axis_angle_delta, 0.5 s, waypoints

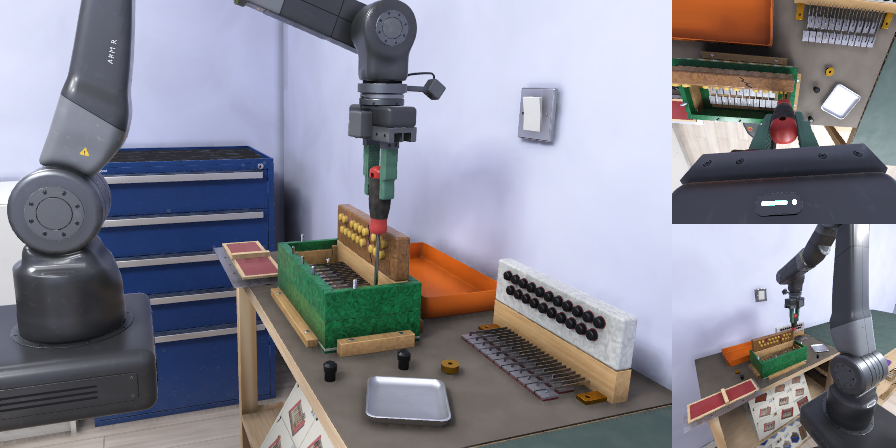R 499 -100 238, 0 0 -100, 17 -99 0, 31. Base. Camera 161 -893 387, 32 92 -23, 95 -32 1

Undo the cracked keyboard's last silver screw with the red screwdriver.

position: -0.1 0.0 0.0; rotation: 0.00 0.00 -1.00 60.5; gripper: 0.0
